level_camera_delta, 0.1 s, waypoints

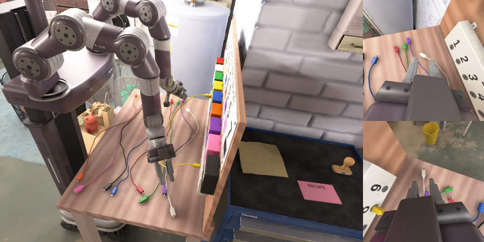R 0 659 468, 28 71 -65, -92 0 -39, 30. L 56 626 982, 42 70 57, 81 -1 -59, 30. Base. Camera 769, 5 63 77, 100 -8 0

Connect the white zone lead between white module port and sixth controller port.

R519517455500531500500 L526543535500466500500 B501500500
